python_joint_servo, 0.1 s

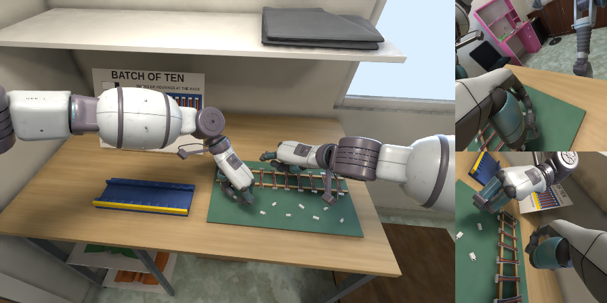R joints 97 66 -96 124 30 -35 25, 658 -189 96, 41 -9 -91, 55 81 17, 0, tips 44 96 117, 41 136 150, 7 49 80. L joints 108 31 -109 96 126 -56 -81, 574 -29 42, -6 -4 -100, 62 79 -7, 4, tips 24 -40 133, 27 -72 135, 9 -56 79. Torso joints 470. Base. Head 0 46. Camera 202 0 631, 70 0 -72, 0 -100 0
right.servo_j([1.691, 1.144, -1.678, 2.165, 0.530, -0.617, 0.432])
right.gripper.move(0.000)
right.move_thumb(0.044, 0.096, 0.117)
right.move_index(0.041, 0.136, 0.150)
right.move_middle(0.007, 0.049, 0.080)
left.servo_j([1.887, 0.536, -1.895, 1.684, 2.197, -0.972, -1.413])
left.gripper.move(0.004)
left.move_thumb(0.024, -0.040, 0.133)
left.move_index(0.027, -0.072, 0.135)
left.move_middle(0.009, -0.056, 0.079)
torso.move(0.470)
base.move(0.000, 0.000, 0.000)
head.move(-0.001, 0.798)

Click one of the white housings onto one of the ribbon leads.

right.servo_j([1.694, 1.145, -1.677, 2.166, 0.533, -0.618, 0.430])
right.move_index(0.040, 0.135, 0.150)
left.servo_j([1.900, 0.544, -1.880, 1.616, 2.235, -0.958, -1.343])
left.gripper.move(0.000)
left.move_thumb(0.025, -0.046, 0.130)
left.move_index(0.028, -0.066, 0.132)
torso.move(0.468)
